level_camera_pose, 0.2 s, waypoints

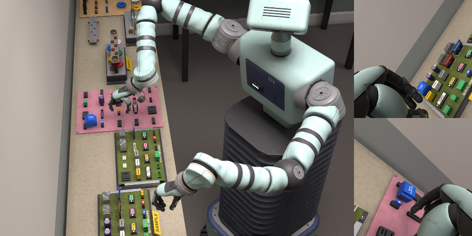R -213 1274 1457, -4 100 1, -99 -4 16, 28, tips 13 13 105, 13 71 105, 5 36 63. L -25 1135 893, 0 100 0, 99 0 -14, 10, tips 13 -28 105, 18 -51 105, 4 -51 106. Base. Camera 2160, 0 67 74, 100 0 0
R447819614496600501401496516028t500500500i500500500m500500500 L494784473500600500599500486010t500500500i500500500m500500500 B500500500

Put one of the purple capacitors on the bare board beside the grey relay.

R441819622497600502404497529022t500503500i500491500 Li500500501
